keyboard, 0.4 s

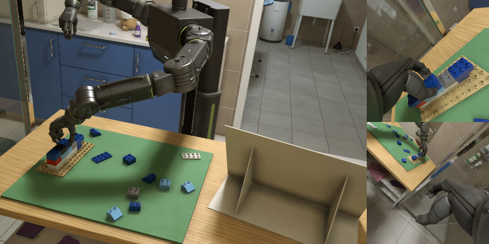R -443 475 1602, 0 100 0, -12 0 -99, 53, tips 13 6 104, 20 72 106, 6 72 105, -8 34 55, -18 33 50. L -330 666 1043, 0 100 2, 96 1 -27, 26, tips 13 -19 104, 20 -57 105, 5 -57 105, -8 -36 47, -18 -35 43. Base. Camera 742, 4 47 88, 100 -9 0

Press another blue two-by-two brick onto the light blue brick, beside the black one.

R> x1 L> f11 x15
